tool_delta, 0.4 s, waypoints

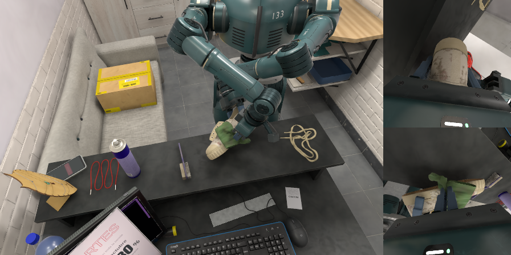R 99 687 489, -31 94 14, -62 -9 -78, 4. L 119 727 571, 24 53 -81, 42 -81 -40, 66. Base. Camera 785, -7 79 61, 100 9 0

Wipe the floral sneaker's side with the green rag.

R502466502500500500496 L500501500499500499490 B500500500
